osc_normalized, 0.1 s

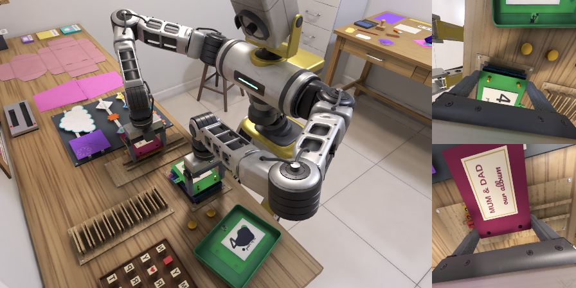R 358 -197 30, 0 0 -100, -100 7 0, 100. L 304 46 47, 1 1 -100, 100 -6 1, 99. Base. Camera 625 476 697, -47 -56 -68, -77 64 0

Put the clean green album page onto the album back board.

[0.000, 0.000, 0.000, 0.000, 0.000, 0.000, -0.45, 0.000, -0.003, -0.014, 0.000, 0.000, 0.000, -0.45, 0.000, 0.000, 0.000]
